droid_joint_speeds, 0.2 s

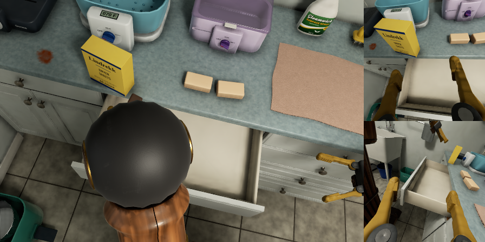R joints 103 34 30 88 36 -61 37, 450 -106 960, -15 96 -23, 99 15 1, 100. L joints 145 15 -26 130 153 -43 17, 475 426 1027, 78 14 -61, 24 -97 9, 100. Torso joints 438. Camera 164 307 1686, 43 0 -90, 21 -97 10

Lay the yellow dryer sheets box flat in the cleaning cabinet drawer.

[0.02, 0.00, 0.00, 0.02, 0.00, 0.01, 0.01, 0.00, -0.23, -0.73, 0.04, -0.59, 0.35, 0.87, 0.99, 0.00, -0.005]
